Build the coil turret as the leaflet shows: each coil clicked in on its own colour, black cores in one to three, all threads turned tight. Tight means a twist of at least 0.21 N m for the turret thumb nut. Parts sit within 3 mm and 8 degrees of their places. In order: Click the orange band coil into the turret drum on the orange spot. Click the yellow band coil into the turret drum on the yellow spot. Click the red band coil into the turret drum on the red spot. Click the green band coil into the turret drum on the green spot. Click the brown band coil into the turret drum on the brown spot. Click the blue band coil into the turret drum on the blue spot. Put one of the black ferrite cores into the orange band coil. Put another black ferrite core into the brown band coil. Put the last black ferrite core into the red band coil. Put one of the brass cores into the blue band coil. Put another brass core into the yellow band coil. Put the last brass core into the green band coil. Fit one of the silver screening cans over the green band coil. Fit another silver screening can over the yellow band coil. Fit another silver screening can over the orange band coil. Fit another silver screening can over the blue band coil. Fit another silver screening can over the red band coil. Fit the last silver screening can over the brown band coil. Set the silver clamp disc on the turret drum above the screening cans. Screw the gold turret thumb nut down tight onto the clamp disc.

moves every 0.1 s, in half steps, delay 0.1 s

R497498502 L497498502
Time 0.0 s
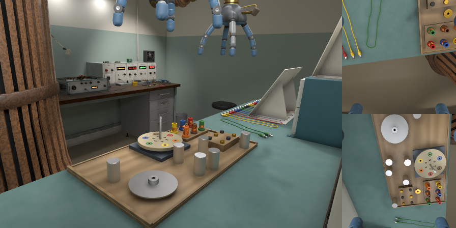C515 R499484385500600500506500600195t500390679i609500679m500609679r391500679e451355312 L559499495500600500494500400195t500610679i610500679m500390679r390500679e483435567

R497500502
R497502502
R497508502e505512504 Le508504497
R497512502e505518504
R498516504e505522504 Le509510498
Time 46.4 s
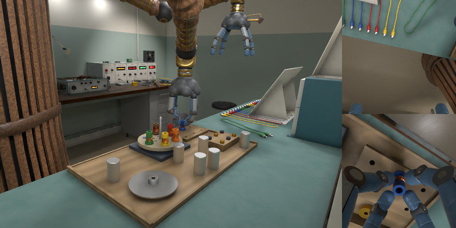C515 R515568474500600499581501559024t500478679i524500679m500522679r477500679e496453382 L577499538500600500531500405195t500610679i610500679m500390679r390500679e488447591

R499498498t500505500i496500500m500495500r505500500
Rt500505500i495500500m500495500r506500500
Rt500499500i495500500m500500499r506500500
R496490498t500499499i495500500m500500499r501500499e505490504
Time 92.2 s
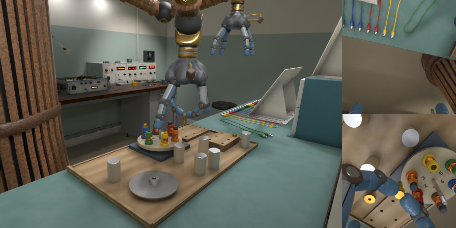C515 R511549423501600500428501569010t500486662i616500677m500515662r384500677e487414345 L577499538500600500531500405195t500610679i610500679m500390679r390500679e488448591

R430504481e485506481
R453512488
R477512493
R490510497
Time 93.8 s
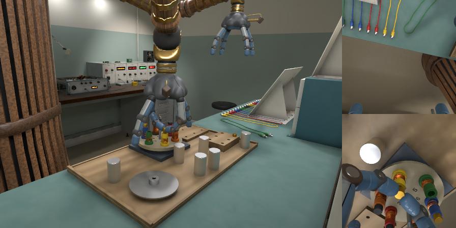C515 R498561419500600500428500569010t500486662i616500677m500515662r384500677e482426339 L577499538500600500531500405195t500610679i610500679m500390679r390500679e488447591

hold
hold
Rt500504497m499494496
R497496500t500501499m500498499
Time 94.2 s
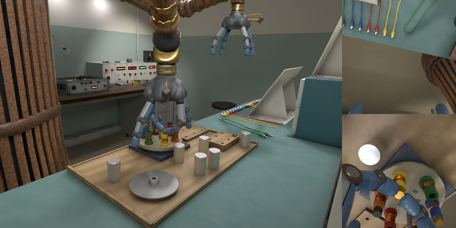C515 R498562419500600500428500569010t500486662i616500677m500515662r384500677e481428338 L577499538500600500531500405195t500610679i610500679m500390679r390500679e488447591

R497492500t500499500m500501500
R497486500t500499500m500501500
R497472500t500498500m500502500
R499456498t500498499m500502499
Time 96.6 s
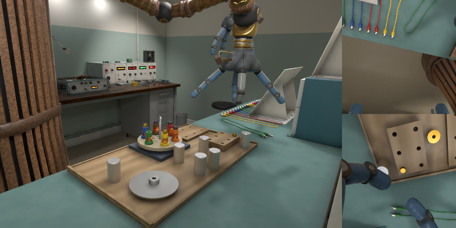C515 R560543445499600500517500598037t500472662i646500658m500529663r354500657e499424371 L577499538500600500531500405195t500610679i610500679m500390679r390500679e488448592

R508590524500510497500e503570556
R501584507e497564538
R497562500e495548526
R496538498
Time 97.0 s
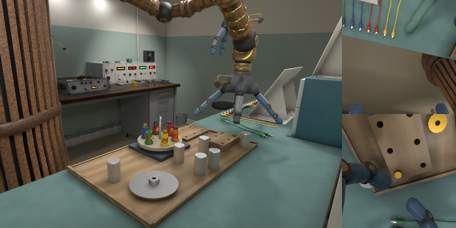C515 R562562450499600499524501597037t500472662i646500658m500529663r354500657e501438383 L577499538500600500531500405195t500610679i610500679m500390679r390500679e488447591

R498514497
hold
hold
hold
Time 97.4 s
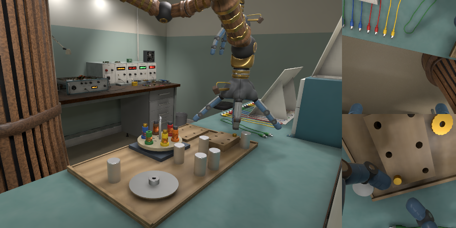C515 R562566450500600500523500597037t500472662i646500658m500529663r354500657e500442384 L577499538500600500531500405195t500610679i610500679m500390679r390500679e488447591

R499522496t500502500m500497500
R501542494t500505500m500495500
R499542496
R499528498t500504500m500495500
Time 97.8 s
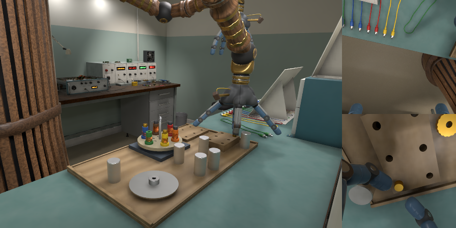C515 R562572450499600500523500597032t500475663i646500658m500526663r354500657e500445385 L577499538500600500531500405195t500610679i610500679m500390679r390500679e488447591

R497514500t500504500m500495500
Rt500504500m500495500
Rt500504501m500495500
Rt500504500m500495500
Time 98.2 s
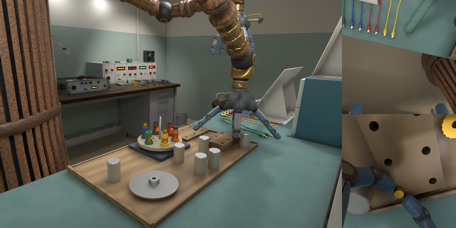C515 R562575450500600500523500597021t500480663i646500658m500520663r354500657e499449387 L577499538500600500531500405195t500610679i610500679m500390679r390500679e488447591

Rt500505500m500495500
Rt500505500m500495500
Rt500505500m500495500
Rt500501499m500498498
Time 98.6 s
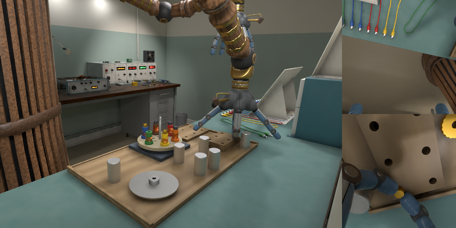C515 R562575450500600500523500597012t500484663i646500658m500516664r354500657e499449387 L577499538500600500531500405195t500610679i610500679m500390679r390500679e488447591

Rt500502497i496500503m500495495r503500503
Rt500504495i493500506m500491492r507500506
Rt500505495i492500506r507500506
Rt500505496i492500506m500492495r508500506
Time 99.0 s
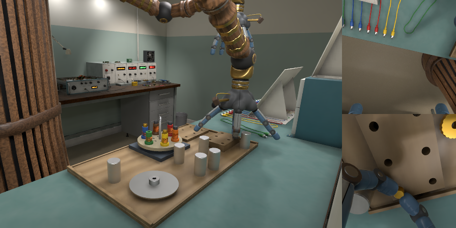C515 R562575450500600500523500597010t500485662i641500661m500514662r358500661e499449387 L577499538500600500531500405195t500610679i610500679m500390679r390500679e488447591

Rt500505497i492500506r508500506
R498492497i492500505r508500506
R498486497i492500505r508500505e503492508
R497480500i492500505r508500505
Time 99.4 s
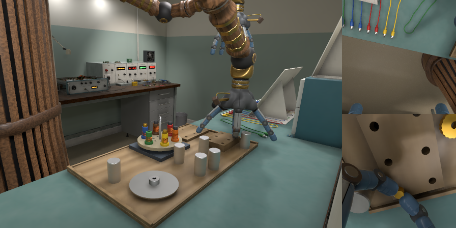C515 R562574449500600500523500597010t500485662i632500668m500514662r367500668e499448387 L577499538500600500531500405195t500610679i610500679m500390679r390500679e488447591

R497476500i492500505r508500505
R498474497i492500505r508500505
R496468498i491500504r508500504
R489458496i493500504r505500502
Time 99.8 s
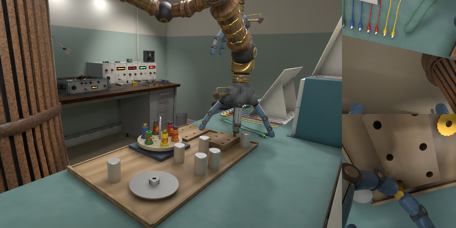C515 R563569450500600500523500597010t500485662i623500674m500514662r376500674e500444385 L577499538500600500531500405195t500610679i610500679m500390679r390500679e488447591

R477446490e502464473
R452438481i497500501r504500502e499450453
R426440474e491448436
R410452466e483454430
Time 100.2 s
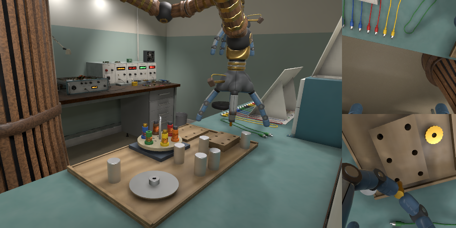C515 R555557447501600500523500597010t500485662i616500677m500514662r381500676e500435377 L577499538500600500531500405195t500610679i610500679m500390679r390500679e488447591

R403464464e481466436
R399474462e478470439
R396482462e477476444
R396486462e474478444
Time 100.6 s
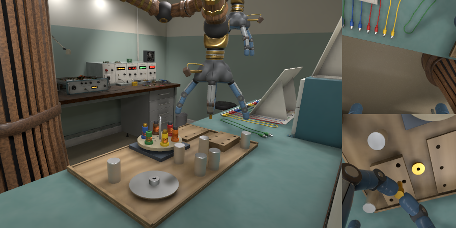C515 R537551440501600500523500597010t500485662i615500677m500514662r384500677e496425361 L577499538500600500531500405195t500610679i610500679m500390679r390500679e488447591

R396490462e475484451
R396492462e472490451
R395494463e470496452
R395498463e471498457
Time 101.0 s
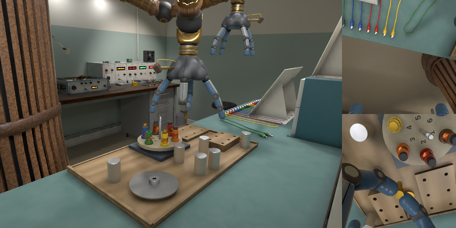C515 R512548431501600500523500597010t500485662i615500677m500514662r384500677e489420349 L577499538500600500531500405195t500610679i610500679m500390679r390500679e488447591

R398502463e471502459
R407508466e473508465
R419512472e478510472
R444516480
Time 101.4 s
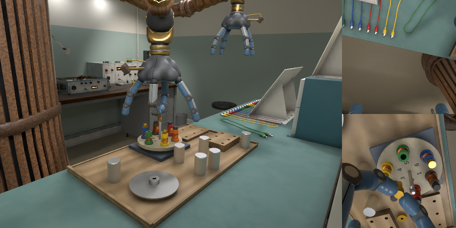C515 R491549424501600500523500597010t500485662i615500677m500514662r384500677e482420339 L577499538500600500531500405195t500610679i610500679m500390679r390500679e488447591

R469516489
R488508497
hold
hold
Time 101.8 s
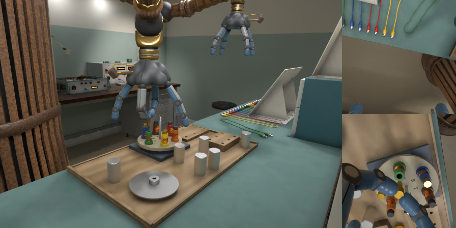C515 R485552422500600500523500597010t500485662i615500677m500514662r384500677e480423336 L577499538500600500531500405195t500610679i610500679m500390679r390500679e488448591

hold
R496508498
R498518497
R498522497t500506496m501493496
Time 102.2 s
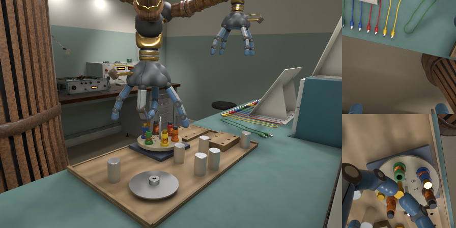C515 R485553422500600500523500597010t500485662i615500677m500514662r384500677e480423336 L577499538500600500531500405195t500610679i610500679m500390679r390500679e488448591

R497522500
R497524500
R497526502
R497522502
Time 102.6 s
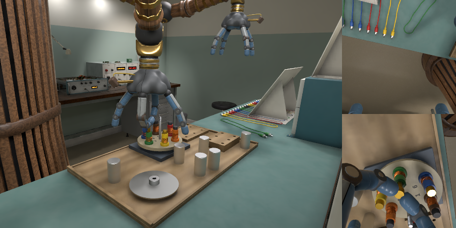C515 R485559421500600500523500597010t500485662i615500677m500515663r384500677e480428336 L577499538500600500531500405195t500610679i610500679m500390679r390500679e488448591

R497518500
R497510500
hold
hold
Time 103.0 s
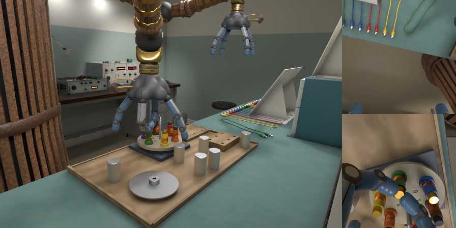C515 R485562422500600500523500597010t500485662i615500677m500515663r384500677e480431337 L577499538500600500531500405195t500610679i610500679m500390679r390500679e488448591

Rt500504497m500494496
R497496500t500501499m500498499
R497492500t500499500m500501500e505488504
R499488498t500499500m500501500
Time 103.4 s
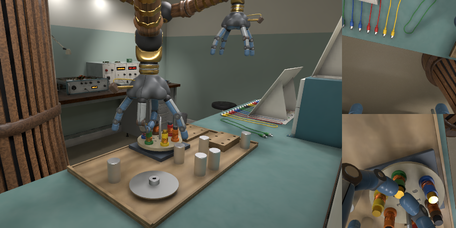C515 R485562422500600500523500597011t500485662i615500677m500515663r384500677e480431337 L577499538500600500531500405195t500610679i610500679m500390679r390500679e488448591

R496478495t500498500m500502500
R493468491t500498499m500502499
R487452477t500494500i511500495m500507500r489500494
R482442464t500490500i517500491m500510500r483500491
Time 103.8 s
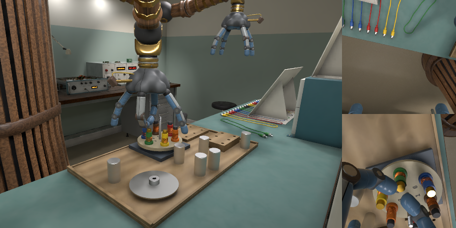C515 R484556420500600500523500597015t500482662i616500677m500517663r384500677e479427336 L577499538500600500531500405195t500610679i610500679m500390679r390500679e488447591

R478442459i521500488r483500490
R480450462i519500487m500506500r484500489e475444471 Le505498494
R485466471i513500490r488500491e482460484
R489484483i509500493r488500491e490478490
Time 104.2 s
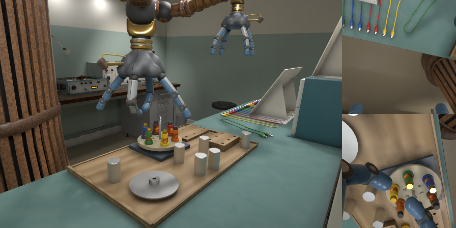C515 R481544412500600500523500597034t500473662i638500664m500526663r364500666e473415328 L577499538500600500531500405195t500610679i610500679m500390679r390500679e488447591

R495494491i505500496
hold
Ri501500499r499500499
Rr498500498
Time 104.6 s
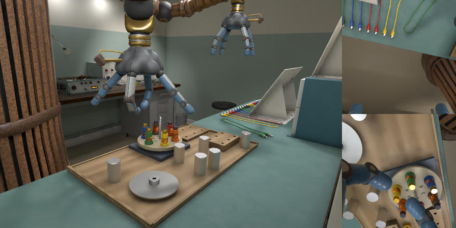C515 R480543410500600500523500597035t500473662i645500658m500527663r356500659e471411326 L577499538500600500531500405195t500610679i610500679m500390679r390500679e488447591

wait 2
R496500501
Rr497500497
R498500501
hold
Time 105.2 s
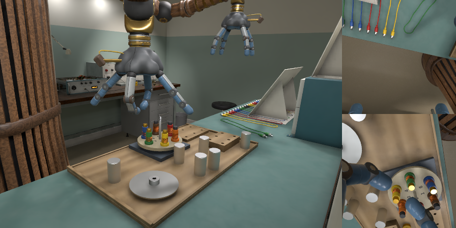C515 R480543410500600500523500597035t500473662i646500658m500527663r356500660e471412326 L577499538500600500531500405195t500610679i610500679m500390679r390500679e488447591

hold
hold
Rt500496503m500503503
Rt500479514m500521514
Rt500454520m500544519
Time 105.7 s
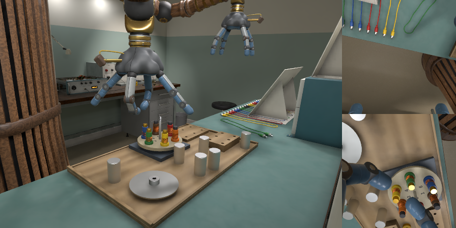C515 R480543410500600500523500597038t500471664i646500658m500529664r356500660e471412327 L577499538500600500531500405195t500610679i610500679m500390679r390500679e488447591

Rt500433514m500565514
Rt500440503m500560504
Rt500460496m500544497
hold
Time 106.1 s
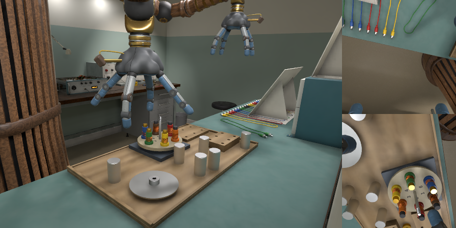C515 R480543410500600500523500597175t500401681i646500658m500595682r356500660e471412327 L577499538500600500531500405195t500610679i610500679m500390679r390500679e488447591

Rt500494499
hold
hold
hold
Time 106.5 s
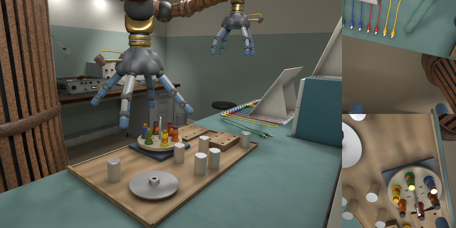C515 R480543410500600500523500597195t500390679i646500658m500609679r356500660e471412327 L577499538500600500531500405195t500610679i610500679m500390679r390500679e488447591

R496500498t500510500m500495500r498500498
Rt500513500m500489500
R496502495m500488500
R494502492t500508500m500489500r497500497
R491504489t500505500m500489500
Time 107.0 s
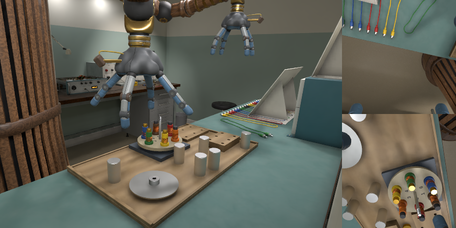C515 R480543410500600500523500597182t500401679i646500658m500602679r357500661e471412326 L577499538500600500531500405195t500610679i610500679m500390679r390500679e488447591

R492504486t500505500m500489500
R491506485t500505500m500489500
R489508483t500507500m500489500
R487510480t500507500m500489500
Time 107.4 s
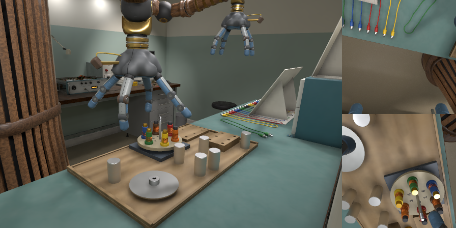C515 R479545407500600500523500597159t500409679i646500658m500587679r358500661e469412324 L577499538500600500531500405195t500610679i610500679m500390679r390500679e488447591

R487510477t500508500m500489500
R488510474t500508500m500489500e472516477 Le504498495
R485512471t500508500m500488500e459530466 Le504498495
R485514471t500508500m500488500e462524471
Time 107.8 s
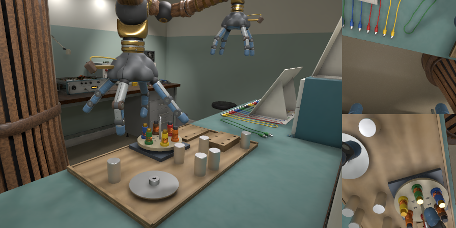C515 R476547402500600500523500597137t500418679i646500658m500574679r358500661e464414320 L577499538500600500531500405195t500610679i610500679m500390679r390500679e488447591

R484514470t500508500m500488500e471512479
R484512470t500508500m500488500e462516474
R485512471t500509500m500488500e453530473
R485514471t500511500m500487500e461524480
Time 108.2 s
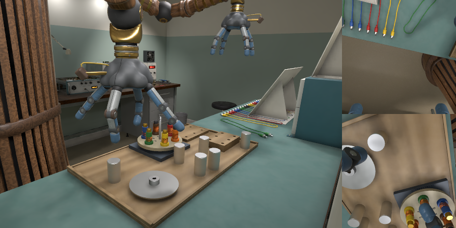C515 R473550395500600500523500597113t500428679i646500658m500560679r358500661e455419313 L577499538500600500531500405195t500610679i610500679m500390679r390500679e488447591

R483516472t500512500m500487500e471508482
R485512471t500512500m500487500e461514480
R486514473t500513500m500488500e452528477
R488512474t500513500m500494500e461520482
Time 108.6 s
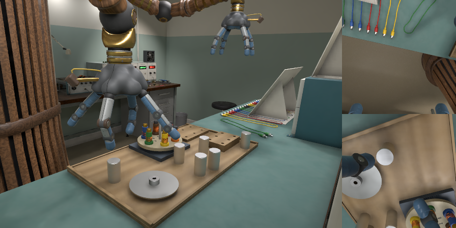C515 R470553389500600500523500597084t500441679i646500658m500546679r358500661e445423308 L577499538500600500531500405195t500610679i610500679m500390679r390500679e488447591

R487510477t500513499m500495499
R490510480t500513499e479510493
R492510483t500505498i499500501m500491497r497500497e470516488
R492508486t500515493i495500505m500473488r499500499e470522491
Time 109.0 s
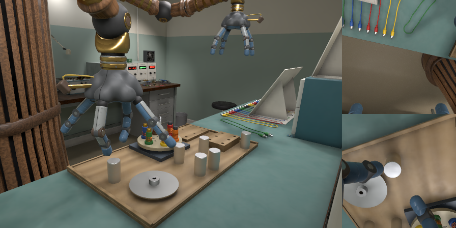C515 R468556384500600500523500597061t500457679i646500658m500538679r358500661e437426305 L577499538500600500531500405195t500610679i610500679m500390679r390500679e488447591

R491508489t500502501i501500500m500500501r496500496e478520494
R493506491t500508498i499500501m500491496r497500497
R495506494t500517493i497500502m500482490r500500499
R496504498t500498502i502500498m500509503r497500497
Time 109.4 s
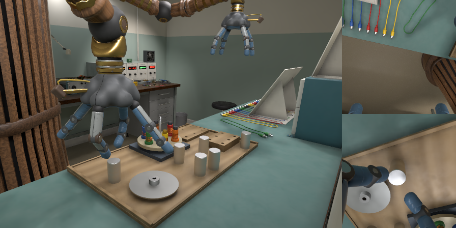C515 R467558381500600500523500597042t500465677i645500659m500527676r359500662e431429303 L577499538500600500531500405195t500610679i610500679m500390679r390500679e488447591

R497502500m500515506r494500494
Ri503500497
Ri505500496
Ri505500496
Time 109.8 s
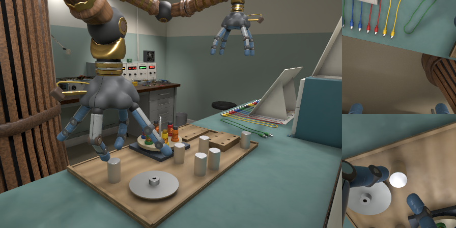C515 R467559380500600500523500597049t500465679i642500661m500533678r361500663e430429302 L577499538500600500531500405195t500610679i610500679m500390679r390500679e488447591

Ri503500497
R498502501t500504500i504500497m500498501
R498518501t500506500m500496501
R501532502
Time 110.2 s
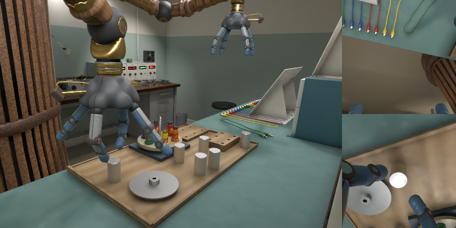C515 R467559380500600500523500597052t500464679i644500659m500536679r360500663e430430303 L577499538500600500531500405195t500610679i610500679m500390679r390500679e488447591

R501534502t500506500m500494500
R500528500t500506500m500494500
R497516502t500506500m500494500
Rt500506500m500494500
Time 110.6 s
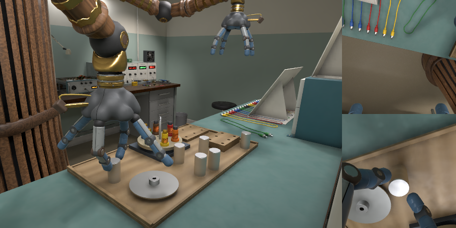C515 R467566380500600500523500597039t500472679i646500658m500530679r360500663e431435304 L577499538500600500531500405195t500610679i610500679m500390679r390500679e488447591

Rt500506499m500493499
Rt500506499m500493499
Rt500502499m500496498
Rt500505497i497500503m500491495r496500497
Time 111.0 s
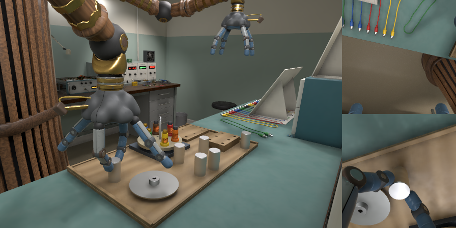C515 R467567380500600500523500597029t500477679i646500658m500526680r360500663e431436304 L577499538500600500531500405195t500610679i610500679m500390679r390500679e488447591

Rt500508496i492500506m500487493r501500501
R497492500t500509495r505500504
R500482503i492500506r509500507
R504472515i492500506m499488494r509500507
